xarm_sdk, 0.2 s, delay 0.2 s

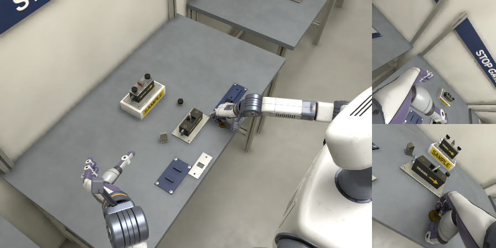R 497 -352 -5, 1 0 -100, 100 0 1, 23, tips 16 20 106, 17 73 107, 6 44 74, -10 40 66, -22 39 60. L 553 182 443, 40 -88 -25, -79 -47 39, 96, tips 15 12 123, 21 -106 124, 4 -106 125, -13 -107 122, -28 -104 102. Camera 168 422 1175, 32 -48 -82, -84 -55 0
right.set_servo_cartesian([496.6, -352.3, -4.6, 179.6, 0.1, 90.0])
right.set_gripper_position(206)
right.move_thumb(16.1, 20.1, 106.3)
right.move_index(16.6, 73.2, 107.0)
right.move_middle(6.2, 43.7, 74.3)
right.move_ring(-9.9, 40.2, 65.7)
right.move_little(-21.6, 39.0, 59.6)
left.set_servo_cartesian([553.3, 181.9, 442.9, 122.2, -62.5, -4.7])
left.set_gripper_position(850)
left.move_thumb(15.0, 12.0, 123.1)
left.move_index(21.1, -105.6, 124.2)
left.move_middle(4.0, -106.2, 125.3)
left.move_ring(-12.6, -106.9, 121.5)
left.move_little(-28.2, -104.4, 102.2)

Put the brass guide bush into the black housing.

right.set_servo_cartesian([495.9, -351.5, -7.9, 179.9, 0.1, 90.0])
right.set_gripper_position(144)
right.move_thumb(17.2, 25.3, 106.0)
right.move_index(16.6, 69.0, 107.8)
right.move_middle(6.1, 43.8, 74.7)
right.move_ring(-9.3, 40.2, 65.8)
right.move_little(-21.2, 38.8, 60.4)
left.set_servo_cartesian([553.9, 181.8, 442.5, 122.2, -62.4, -4.7])
